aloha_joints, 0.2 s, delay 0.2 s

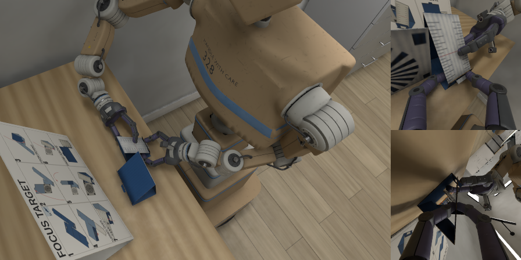R joints 54 40 -85 80 -27 47 -8, 361 -74 871, -13 97 -21, -70 6 71, 0, tips 0 -5 145, 0 6 146. L joints -14 -7 -21 115 -33 -47 105, 331 -40 840, 53 -69 -50, -65 -70 28, 36, tips 0 28 146, 0 -25 146. Torso joints 492. Base. Camera 519 359 1764, -35 -35 -87, -82 56 11
[-0.251, -0.117, -0.371, 2.015, -0.571, -0.822, 1.838, 0.29, 0.000, 0.028, 0.146, 0.000, -0.025, 0.146, 0.948, 0.702, -1.485, 1.392, -0.466, 0.814, -0.144, 0.00, 0.000, -0.005, 0.145, 0.000, 0.006, 0.146, 0.492, 0.000, 0.000, 0.000]

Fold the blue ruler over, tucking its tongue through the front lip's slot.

[-0.250, -0.117, -0.370, 2.005, -0.570, -0.823, 1.838, 0.36, 0.000, 0.027, 0.146, 0.000, -0.034, 0.149, 0.941, 0.710, -1.487, 1.411, -0.455, 0.796, -0.165, 0.00, 0.000, 0.020, 0.128, 0.000, -0.030, 0.119, 0.491, 0.000, 0.000, 0.000]
